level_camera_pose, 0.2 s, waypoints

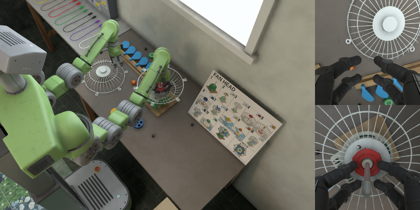R 22 1207 870, 0 100 0, 97 0 26, 32, tips 19 -24 147, 18 24 147, -18 18 145, -18 -19 145. L -232 1191 1043, 0 100 0, -37 0 93, 20, tips 19 18 147, 18 -18 146, -18 -18 147, -18 18 147. Base. Camera 1350, 0 84 54, 100 0 0
R506802468500600500597500526032t500500500i500500500m500500500r500500500 L442798511500600500463500593020t500500500i500500500m500500500r500500500 B500500500

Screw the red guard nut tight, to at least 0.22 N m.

R506799468500600500592500539036t500498500i500501500m500505501r500496501 Lr500500499
